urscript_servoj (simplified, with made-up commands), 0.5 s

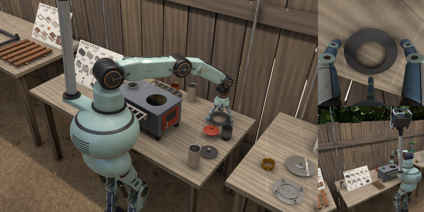R joints 26 87 34 3 55 -117, 593 -298 687, 0 0 -100, 0 100 0, 142, tips 0 -82 146, 71 41 147, -71 41 147. Torso joints 310. Base. Camera -904 -965 1902, 65 49 -58, 60 -80 0
servoj([0.4471, 1.5184, 0.5932, 0.0498, 0.9538, -2.0427])
rq_move(0)
set_thumb([0.000, -0.082, 0.146])
set_index([0.071, 0.041, 0.147])
set_middle([-0.071, 0.041, 0.147])
set_torso([0.310])
set_base([0.000, 0.000, 0.0000])

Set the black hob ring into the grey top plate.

servoj([0.4468, 1.5561, 0.5475, 0.0497, 0.9589, -2.0424])
set_thumb([0.000, -0.076, 0.146])
set_index([0.065, 0.038, 0.146])
set_middle([-0.066, 0.038, 0.147])
